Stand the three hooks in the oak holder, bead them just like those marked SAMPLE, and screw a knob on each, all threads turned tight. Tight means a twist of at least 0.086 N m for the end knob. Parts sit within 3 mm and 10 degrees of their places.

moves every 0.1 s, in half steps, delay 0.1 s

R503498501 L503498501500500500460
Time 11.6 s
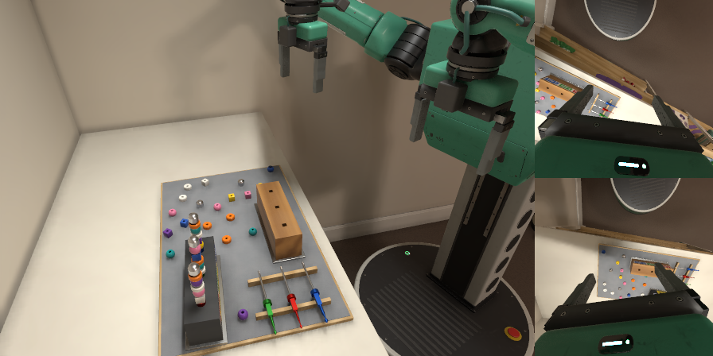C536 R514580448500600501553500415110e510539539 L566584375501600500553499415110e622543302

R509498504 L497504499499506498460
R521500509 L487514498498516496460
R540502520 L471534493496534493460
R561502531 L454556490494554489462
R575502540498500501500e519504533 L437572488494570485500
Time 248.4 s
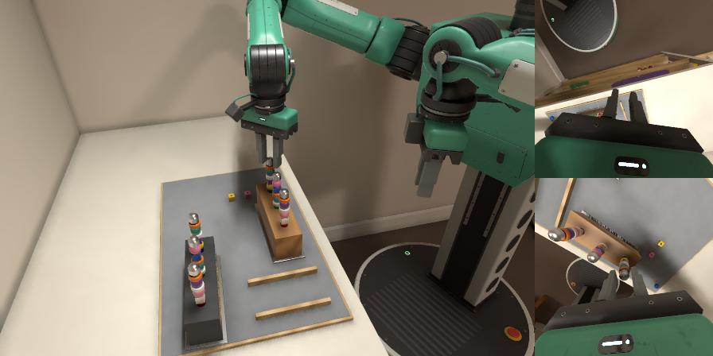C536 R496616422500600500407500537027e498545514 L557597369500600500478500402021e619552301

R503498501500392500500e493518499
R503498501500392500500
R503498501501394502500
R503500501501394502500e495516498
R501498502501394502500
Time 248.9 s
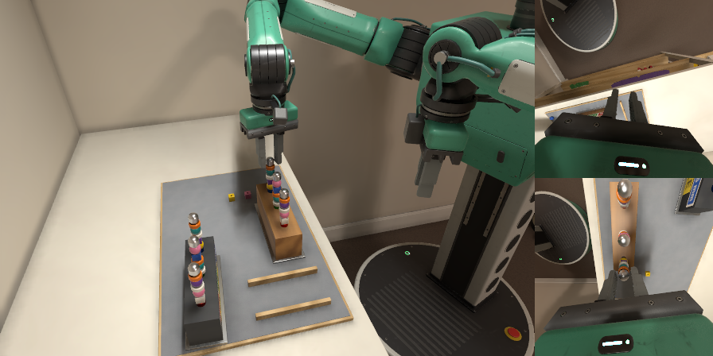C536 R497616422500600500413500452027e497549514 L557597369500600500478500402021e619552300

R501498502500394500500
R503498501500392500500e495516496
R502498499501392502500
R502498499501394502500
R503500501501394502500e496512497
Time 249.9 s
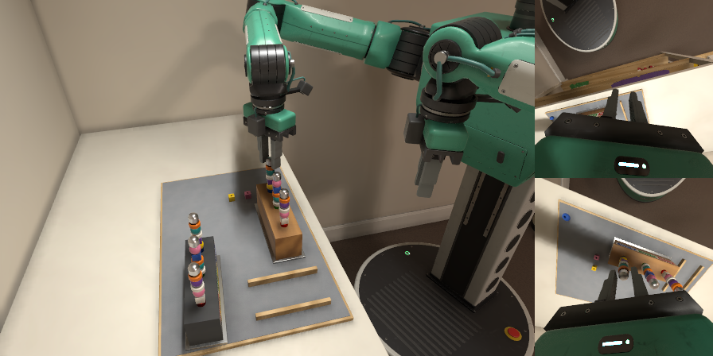C536 R497616422500600500575499434027e495557515 L557597369500600500478500402021e619552301

R502498499
hold
hold
hold
R503498501499546498500
R503498501499592498500e503488496
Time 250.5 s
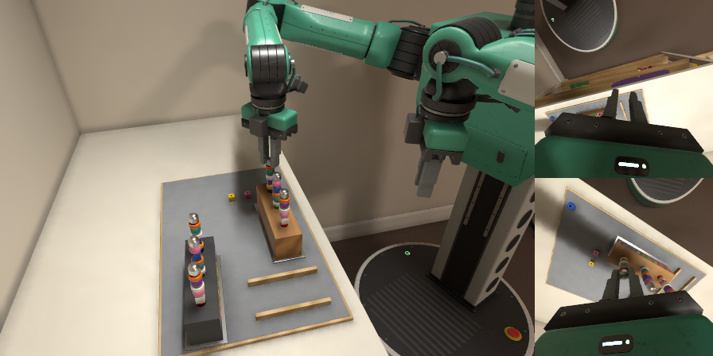C536 R496616422500600500578500437017e495556515 L557597369500600500478500402021e619552301

R503498501499612498500
R503498501500614500500
R502498499500614500500e502488495
R502498499497614499500
R502498499497614499500e504486498
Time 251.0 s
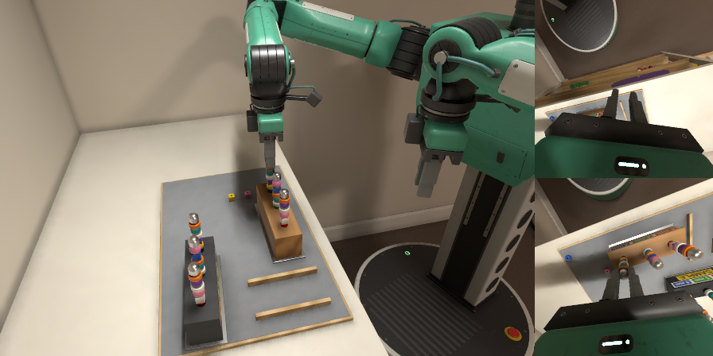C536 R496616422500600501488501401017e496552514 L557597369500600500478500402021e619552301

R503498501499614498500
R502498499499614498500e504482495
R502498499500614500500
R503498501500614500500
R503498501498614501500e504486495
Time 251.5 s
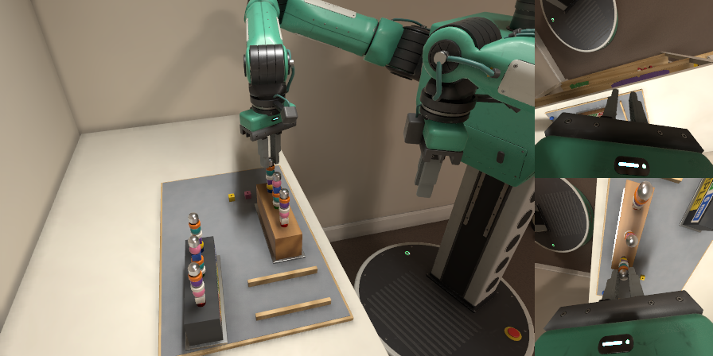C536 R496616422500600500408500460017e497548514 L557597369500600500478500402021e619552301

R503498501497614499500
R503498501499614498500e505482493
R502498499499614498500
R502498499500614500500
R502498499500614500500e506480490
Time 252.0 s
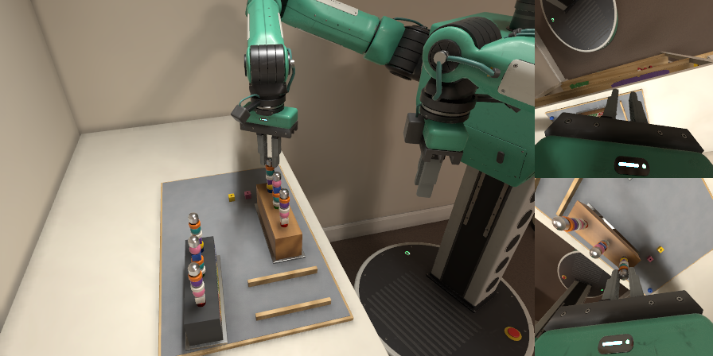C536 R496616422500600500419500558017e499544513 L557597369500600500478500402021e619552301

R503498501499614498500
R503498501499616498500e507478492
R502498499499614498500
R502498499500614500500
R502498499500608500500e510476488
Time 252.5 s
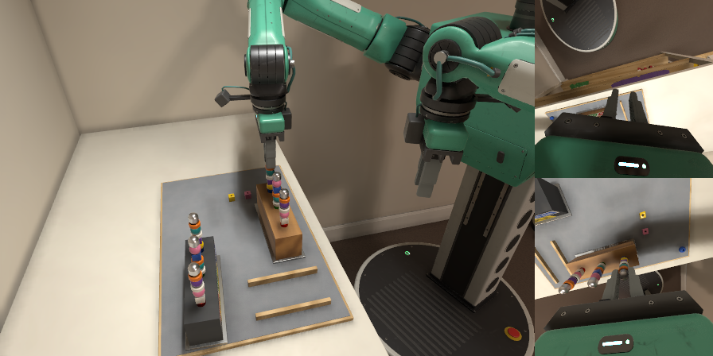C536 R496616422500600500498500600017e501539512 L557597369500600500478500402021e619552301

R503498501498576501500
R503498501498538501500
R502498499500516500500
R502498499499512498500
R502498499499514498500
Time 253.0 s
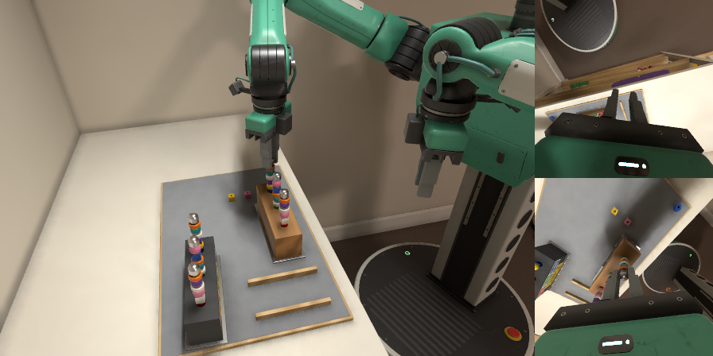C536 R496616422500600500552500585017e502535511 L557597369500600500478500402021e619552301

R503498501500514500500
hold
hold
hold
R502498499500518500500
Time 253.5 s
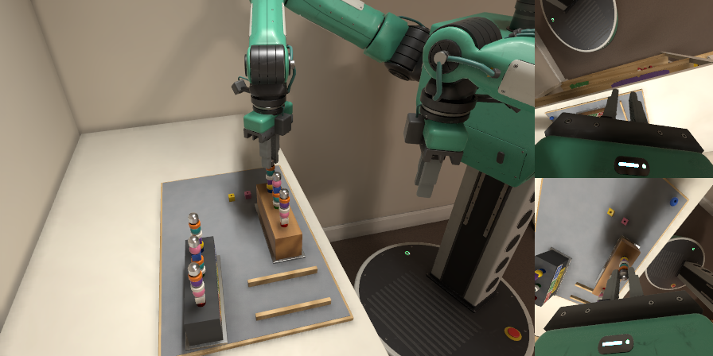C536 R497616422500600500559500581016e502535511 L557597369500600500478500402021e619552301

R502498499500532500500
R502498499500524500500
hold
hold
R503498501498476501500
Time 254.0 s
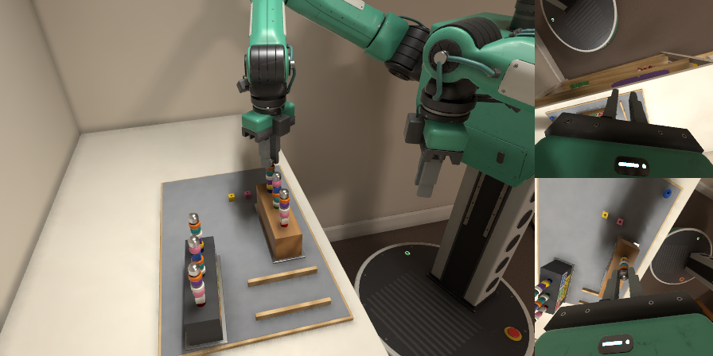C536 R496616422500600500570500571016e503534510 L557597369500600500478500402021e619552301

R503498501498456501500
R503498501500464500500
R502498499500486500514
hold
hold
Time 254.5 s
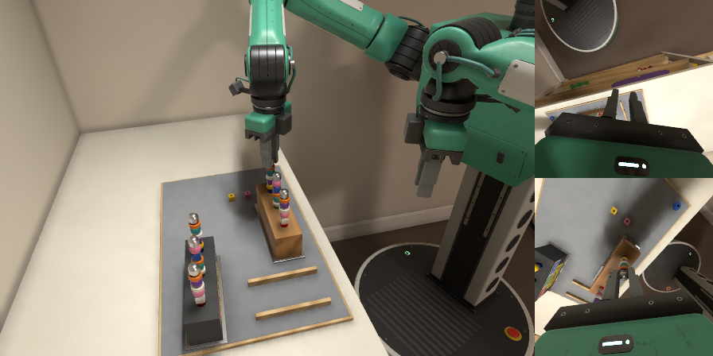C536 R497616421500600500553500585031e502536511 L557597369500600500478500402021e619552301

hold
R501496502
R502484504
R503470510500498500540e508486507
R500454534500496500500
R499444564500494500500
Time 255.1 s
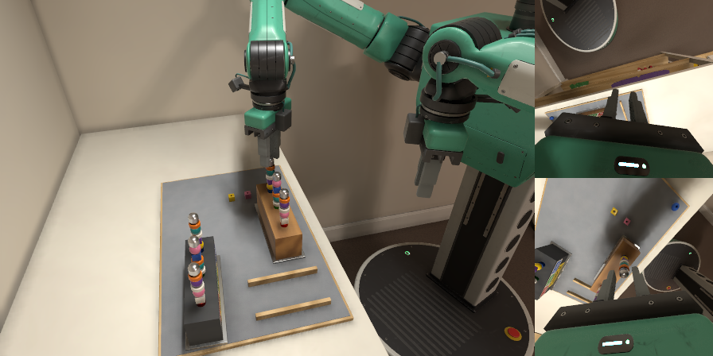C536 R496612423500600500552500585049e504534515 L557597369500600500478500402021e619552301

R498436587500490500500
R499434598500488500500
R499438593500490500500
R498444582503492501500
R500458561503492501500e523508549
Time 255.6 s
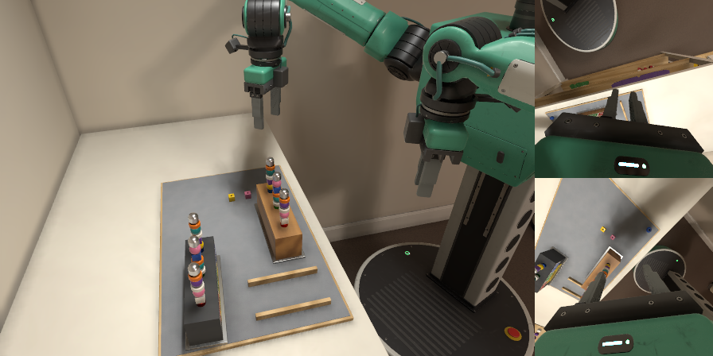C536 R495596445500600499545501589070e511537539 L557597369500600500478500402021e619552300

R502474538e515502528
R502488517
R501494506
hold
hold
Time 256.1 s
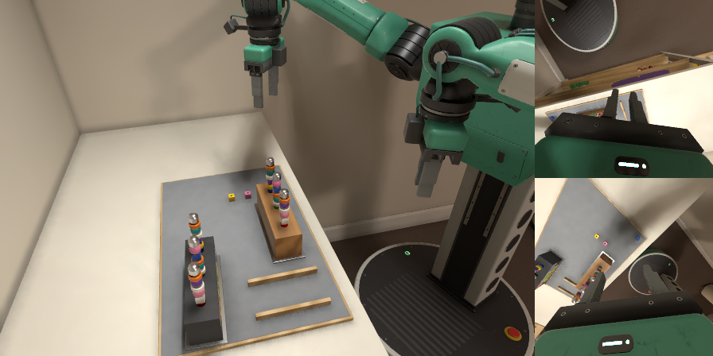C536 R495592452500600500542500591070e514537544 L557597369500600500478500402021e619552300

hold
hold
R504498498
hold
hold
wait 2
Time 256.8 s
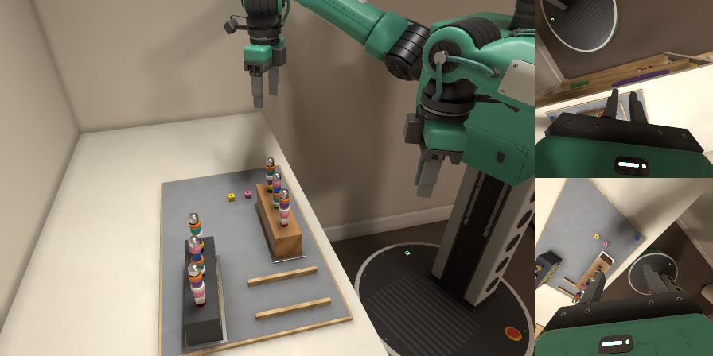C536 R495592452500600500542500591070e514537543 L557597369500600500478500402021e619552300

hold
hold
hold
hold
hold
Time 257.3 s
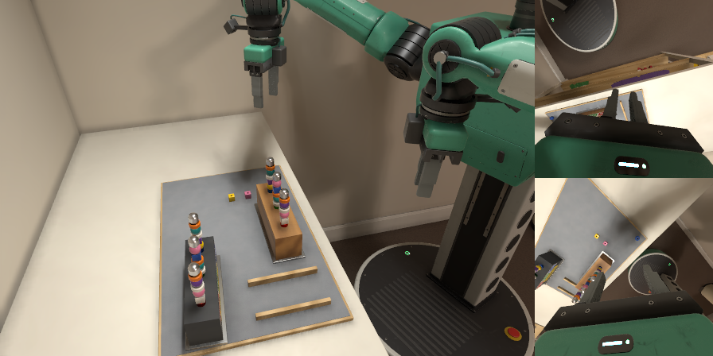C536 R495592452500600500542500591070e514537543 L557597369500600500478500402021e619552301

done
